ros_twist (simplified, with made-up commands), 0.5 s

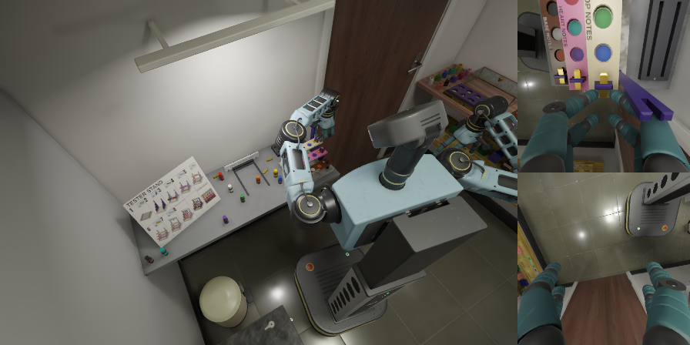R 193 -453 215, 0 0 -100, 2 100 0, 112, tips 19 -66 131, 19 66 131, -19 66 131, -19 -66 131. L 521 -51 137, -1 3 -100, 98 21 -1, 14, tips 19 15 131, 19 -15 131, -19 -13 130, -19 13 130. Base. Camera -241 421 1061, 58 -11 -81, -29 -95 -8

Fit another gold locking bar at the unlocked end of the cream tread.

right_twist: {linear: {x: 0.000, y: -0.001, z: 0.000}, angular: {x: 0.00, y: 0.00, z: 0.00}}
right_gripper: {position: 0.112}
right_thumb: {thumb_x: 0.000, thumb_y: 0.000, thumb_z: 0.000}
right_index: {index_x: 0.000, index_y: 0.000, index_z: 0.000}
right_middle: {middle_x: 0.000, middle_y: 0.000, middle_z: 0.000}
right_ring: {ring_x: 0.000, ring_y: 0.000, ring_z: 0.000}
left_twist: {linear: {x: -0.081, y: 0.041, z: 0.093}, angular: {x: -0.02, y: 0.00, z: -0.84}}
left_gripper: {position: 0.016}
left_thumb: {thumb_x: 0.000, thumb_y: 0.000, thumb_z: 0.000}
left_index: {index_x: 0.000, index_y: 0.000, index_z: 0.000}
left_middle: {middle_x: 0.000, middle_y: -0.003, middle_z: 0.002}
left_ring: {ring_x: 0.000, ring_y: 0.003, ring_z: 0.001}
cmd_vel: {linear: {x: 0.000, y: 0.000}, angular: {z: 0.000}}
